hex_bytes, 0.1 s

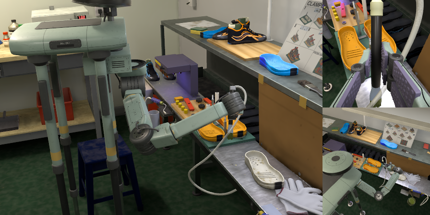R 264 658 1513, 12 48 87, 99 2 -15, 15. Base. Camera 859, -2 38 92, 100 5 0

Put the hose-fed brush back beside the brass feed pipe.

7917CD7677B170682AFFD800800800
